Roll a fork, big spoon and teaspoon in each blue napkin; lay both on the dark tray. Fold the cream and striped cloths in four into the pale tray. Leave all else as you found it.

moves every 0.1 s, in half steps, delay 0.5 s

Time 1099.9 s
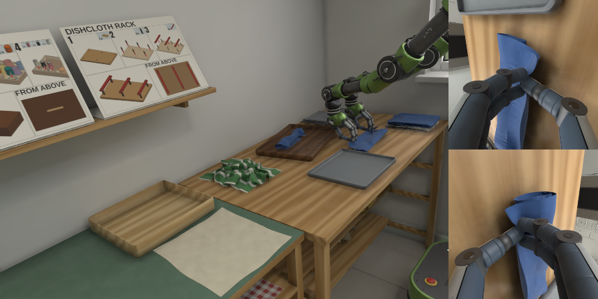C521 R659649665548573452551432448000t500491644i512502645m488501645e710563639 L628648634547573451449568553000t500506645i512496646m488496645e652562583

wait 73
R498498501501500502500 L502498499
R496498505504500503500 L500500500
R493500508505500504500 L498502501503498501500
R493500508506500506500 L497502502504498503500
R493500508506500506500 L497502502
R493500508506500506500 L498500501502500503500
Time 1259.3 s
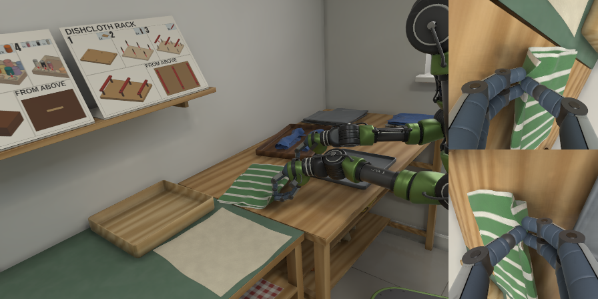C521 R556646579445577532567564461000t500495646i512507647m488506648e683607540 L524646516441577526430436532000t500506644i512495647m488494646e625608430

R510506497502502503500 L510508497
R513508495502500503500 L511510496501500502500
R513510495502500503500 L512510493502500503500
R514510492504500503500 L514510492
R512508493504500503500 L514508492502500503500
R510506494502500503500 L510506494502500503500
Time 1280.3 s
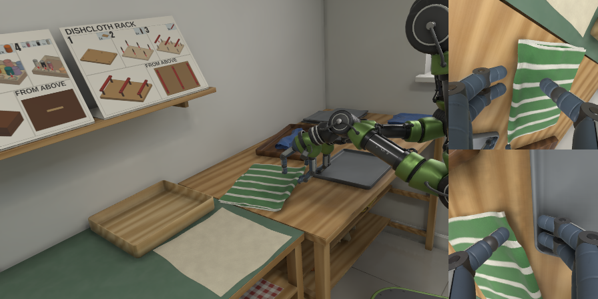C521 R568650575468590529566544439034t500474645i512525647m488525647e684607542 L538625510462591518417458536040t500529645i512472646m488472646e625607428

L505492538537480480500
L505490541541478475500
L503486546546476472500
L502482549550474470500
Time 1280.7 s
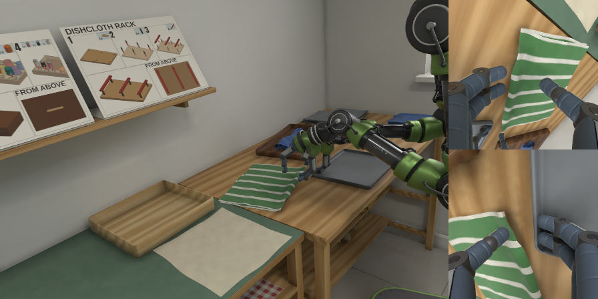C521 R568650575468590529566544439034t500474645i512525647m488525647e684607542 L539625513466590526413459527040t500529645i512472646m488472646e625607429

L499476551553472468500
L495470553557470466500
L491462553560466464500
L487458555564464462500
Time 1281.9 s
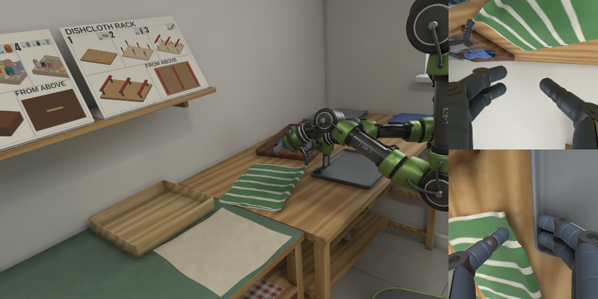C521 R568650575468590529566544439034t500474645i512525647m488525647e684607542 L536612538478554582407515465040t500529645i512472646m488472646e619609438

L430440498578446443500
L427448488578446443500
L425454480579444440500
L424464471577444441500
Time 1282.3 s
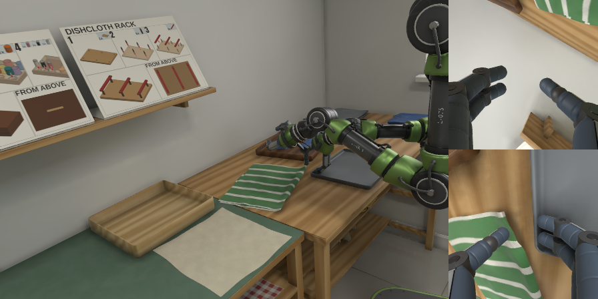C521 R568650575468590529566544439034t500474645i512525647m488525647e684607542 L528601543466524591427554458040t500529645i512472646m488472646e616609441

L426472466578442438500
L427484460575442437500
L432492456574442436500
L437504453574442436500
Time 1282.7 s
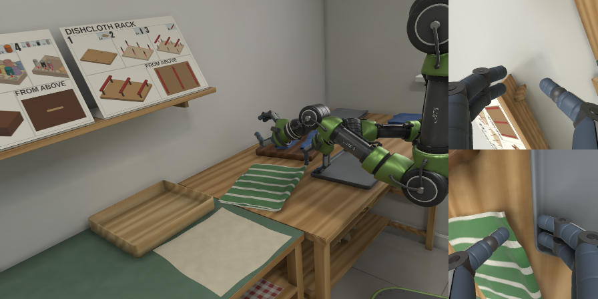C521 R568650575468590529566544439034t500474645i512525647m488525647e684607542 L516591543444500583460588473040t500529645i512472646m488472646e612609446

L444512453571442435500
L454522455571442435500
L462528457569442434500
L471536461567444435500
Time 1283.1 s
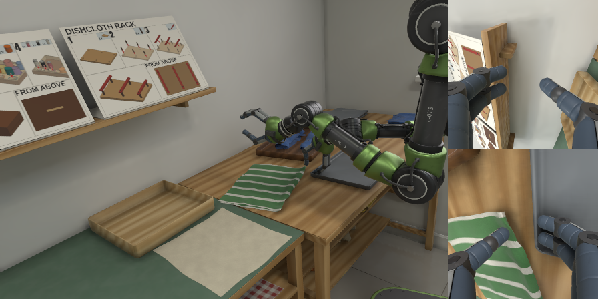C521 R568650575468590529566544439034t500474645i512525647m488525647e684607542 L503587537419493558496600507040t500529645i512472646m488472646e607609450

L481538465564444434500
L489540472561446436500
L496540477558448436500
L505542484556450437500
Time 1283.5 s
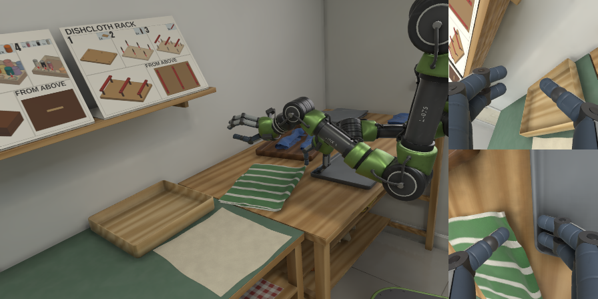C521 R568650575468590529566544439034t500474645i512525647m488525647e684607542 L494589529405507529521585549040t500529645i512472646m488472646e603609453

L513538490554450438500
L519536496551452439500
L523530501547454441500
L526526506544456443500
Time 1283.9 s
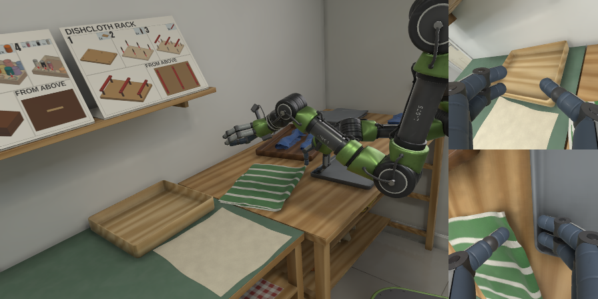C521 R568650575468590529566544439034t500474645i512525647m488525647e684607542 L490596523406535507526553581040t500529645i512472646m488472646e598608457

L528520509543458446500
L528516514540462448500
L529512516537464452500
L530508517534466454500
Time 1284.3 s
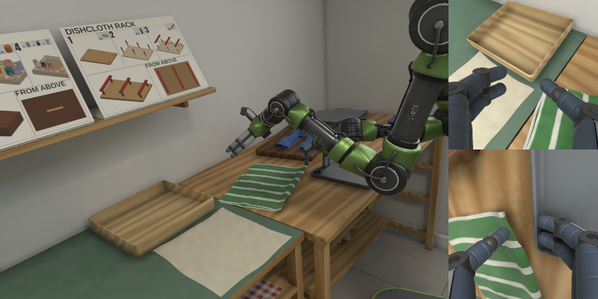C521 R568650575468590529566544439034t500474645i512525647m488525647e684607542 L492603522423564498513518597040t500529645i512472646m488472646e594606459

L529502518531468457500
L529500518529472458500
L526496518527474462500
L523494517523478467500
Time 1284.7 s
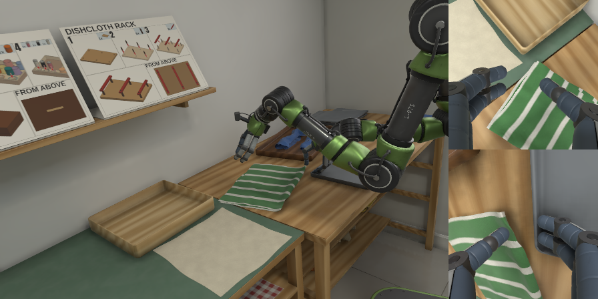C521 R568650575468590529566544439034t500474645i512525647m488525647e684607542 L497608523446584501492494599040t500529645i512472646m488472646e590605461

L520494516520480470500
L518494515516482475500
L516494512515484478500
L513494511511488482500
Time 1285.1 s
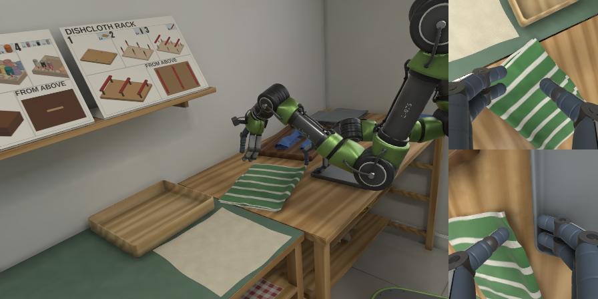C521 R568650575468590529566544439034t500474645i512525647m488525647e684607542 L502609527466594509472481594040t500529645i512472646m488472646e587604463

L511494508508490486500
L507494505506494490500
hold
hold
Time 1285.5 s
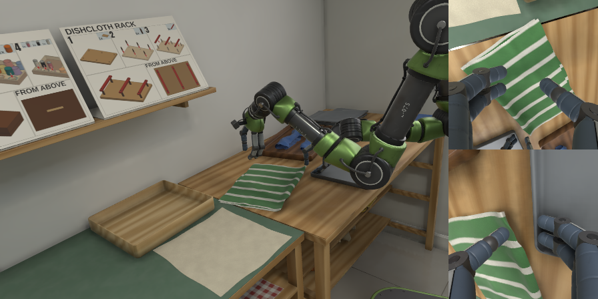C521 R568650575468590529566544439034t500474645i512525647m488525647e684607542 L505608530480597516458477588040t500529645i512472646m488472646e585603464

hold
R507492496t500497500i500503500m500503500
R511482491
R516464489499502498500t500497500
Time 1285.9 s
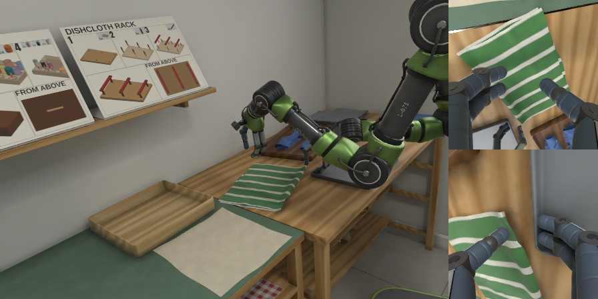C521 R568650575468590529566544439034t500474645i512525647m488525647e684607542 L507607531487597520451476584040t500529645i512472646m488472646e584603464

R516448489498504497500
R513434490497506495500
R510428492495508496500
R502428492495510496500
R497430490494512494500
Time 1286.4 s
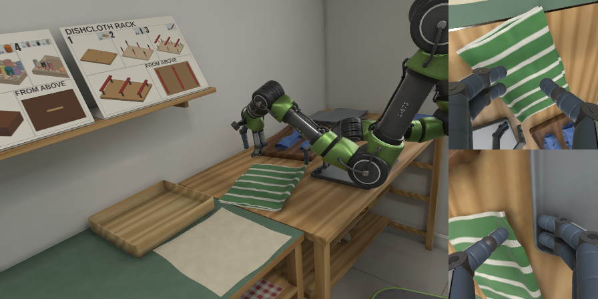C521 R569649574468590529566544439038t500472645i512527647m488527647e684607542 L507607531488597521451476584040t500529645i512472646m488472646e583603464

R488430486494514494500
R481432483492514493500
R473434476492514493500
R467436470492514493500
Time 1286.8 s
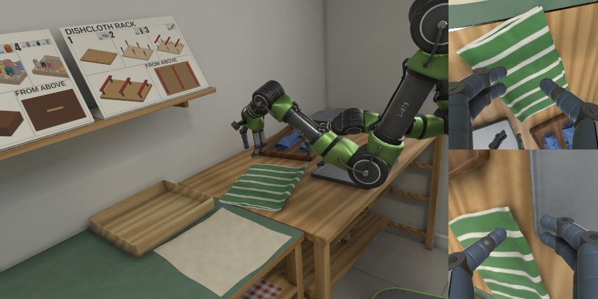C521 R571640573470591529565541436040t500471645i512528647m488528647e684607543 L507607531488597521451476584040t500529645i512472646m488472646e583603464

R463438466493514495500
R456440463493514495500
R450444459493514495500
R442446457492514493500
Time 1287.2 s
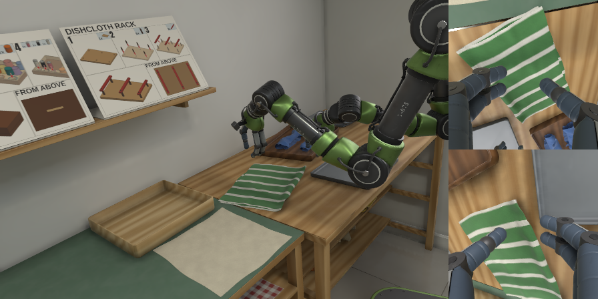C521 R569629571475593528562537431040t500471645i512528647m488528647e677608544 L507607531488597521451476584040t500529645i512472646m488472646e583603464

R438450454493514495500
R437454457493514495500
R445464462494512497500
R456472470495508496500
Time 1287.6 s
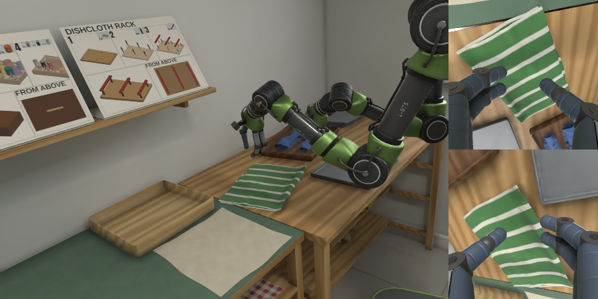C521 R564619566480595525557532424040t500471645i512528647m488528647e662609544 L507607531488597521451476584040t500529645i512472646m488472646e583603464

R473482481
hold
hold
hold
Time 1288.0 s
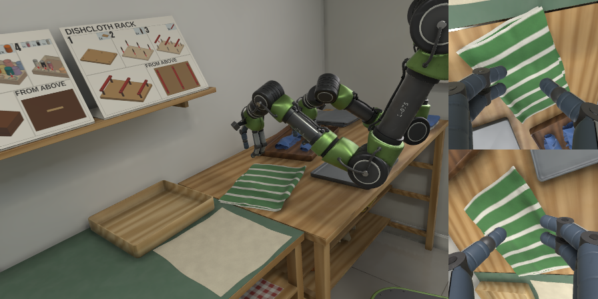C521 R554611559485596523552527419040t500471645i512528647m488528647e644608541 L507607531488597521451476584040t500529645i512472646m488472646e583603464

hold
R502504499 L503504501
R502516499e498518501 L503516501e498518501
R502536499e498536501 L503536501e498536501
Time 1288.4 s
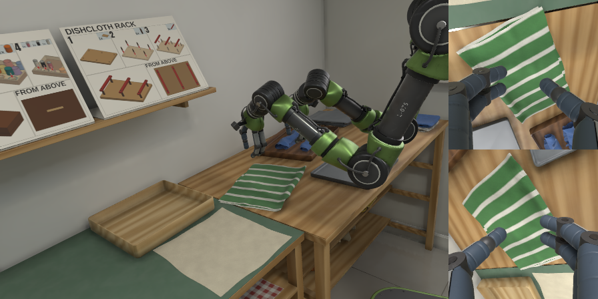C521 R548607555488597522549525417040t500471645i512528647m488528647e635605539 L507607531488597521451476584040t500529645i512472646m488472646e584603464

R503554501e500552500 L502552499e500552500
R503562501e503558501 L502562499e502558499
R503564501e503558501 L502562499e502558499
R502554499e498556501 L502554499e498556501
R502538499e493548499 L502536499e493546504
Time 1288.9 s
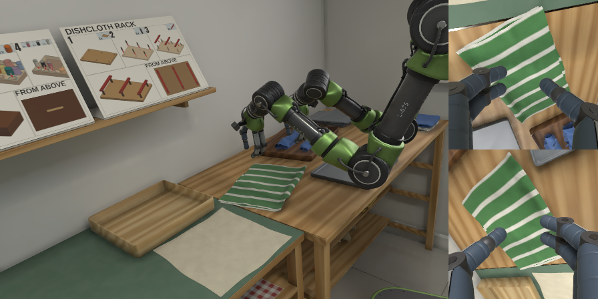C521 R548608555488597522549525417040t500471645i512528647m488528647e635606539 L507608531488597521451476584040t500529645i512472646m488472646e584603464

hold
hold
hold
hold
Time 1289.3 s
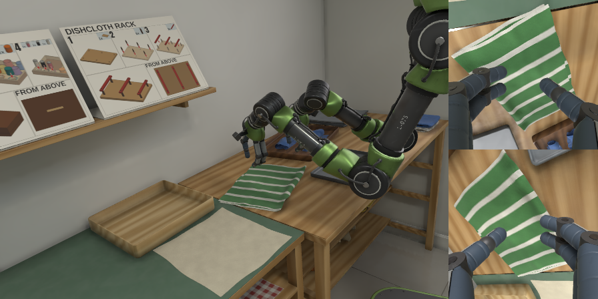C521 R548617555488597522549525417040t500471645i512528647m488528647e635614539 L507617531488597521451476584040t500529645i512472646m488472646e584612464

B500501500
B499505496
B497511488
L502500499 B495520478
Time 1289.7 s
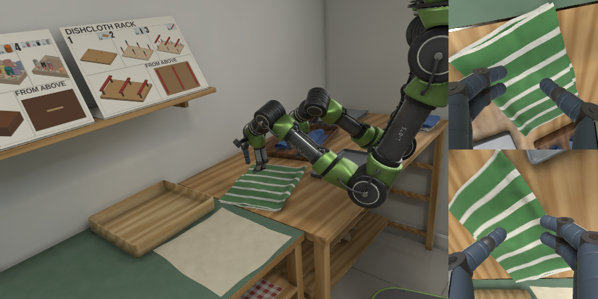C521 R548622555488597522549525417040t500471645i512528647m488528647e634620539 L507622531488597521451476584040t500529645i512472646m488472646e583618464

B493528469
B492537461
B490544453
B489551446
B488556440
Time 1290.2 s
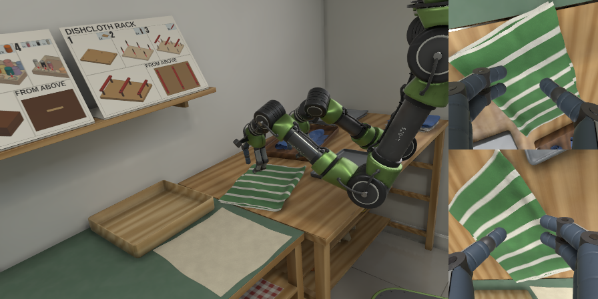C521 R549622555488597521548525416040t500471645i512528647m488528647e635620538 L507622532488597521452476585040t500529645i512472646m488472646e583618463

B488561434
B487566429
B486570425
B486572423
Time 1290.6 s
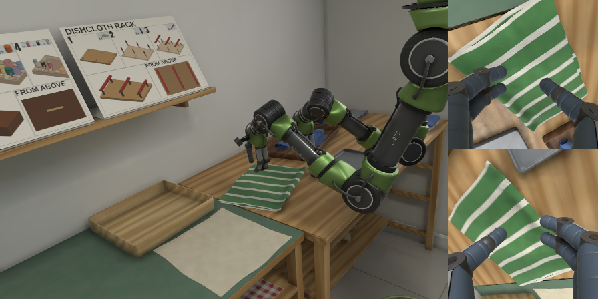C521 R553622552490597523539525411040t500471645i512528647m488528647e637620526 L509622533490597522461476589040t500529645i512472646m488472646e577618457

B486573421
B486574421
B486573421
B486572423
